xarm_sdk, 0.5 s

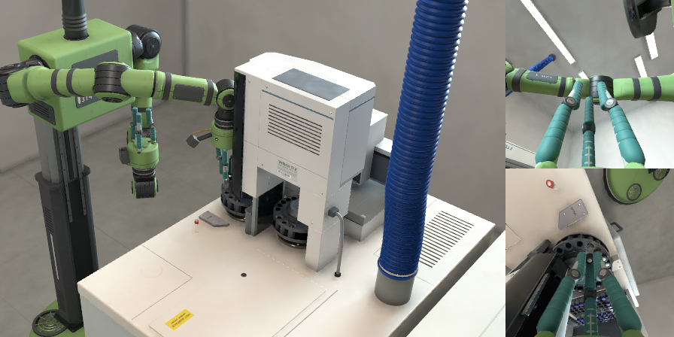R 532 94 123, 0 0 -100, -100 -9 0, 14. L 331 -20 263, 0 0 100, -100 -9 0, 27. Camera 1555 -1031 1096, -54 65 -53, 76 65 4
right.set_servo_cartesian([532.3, 94.1, 122.6, -180.0, 0.1, -85.0])
right.set_gripper_position(119)
left.set_servo_cartesian([330.7, -20.2, 263.1, 0.2, 0.1, 95.1])
left.set_gripper_position(226)

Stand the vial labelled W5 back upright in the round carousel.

right.set_servo_cartesian([532.4, 94.1, 116.5, -179.9, 0.1, -85.0])
right.set_gripper_position(1)
left.set_servo_cartesian([330.5, -20.2, 263.1, 0.2, 0.1, 95.0])
